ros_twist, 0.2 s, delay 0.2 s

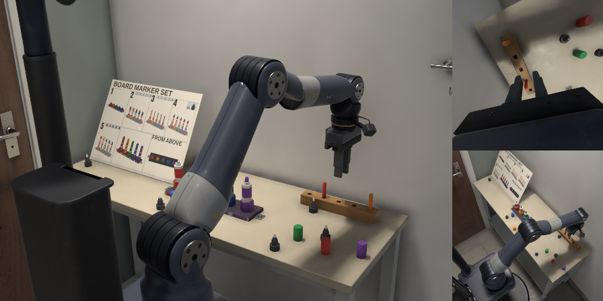R 621 -91 137, -1 0 -100, -100 7 1, 24. Base. Camera -554 -592 693, 75 56 -37, 59 -81 -3

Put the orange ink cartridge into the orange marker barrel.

twist: {linear: {x: 0.043, y: -0.118, z: -0.025}, angular: {x: 0.00, y: 0.00, z: 0.00}}
gripper: {position: 0.024}
cmd_vel: {linear: {x: 0.000, y: 0.000}, angular: {z: 0.00}}
